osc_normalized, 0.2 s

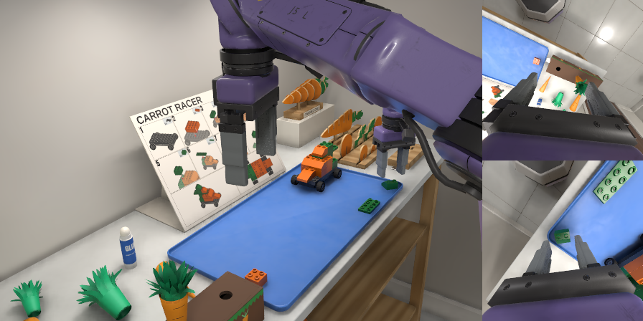R 317 -330 55, 0 0 -100, 80 60 0, 47. L 444 301 329, 0 0 -100, 0 100 0, 94. Camera 217 820 574, 39 -83 -40, -91 -41 -5

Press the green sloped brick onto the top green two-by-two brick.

[0.002, -0.003, 0.000, 0.001, -0.001, -0.010, 0.01, 0.000, 0.000, 0.000, 0.000, 0.000, 0.000, -1.00]
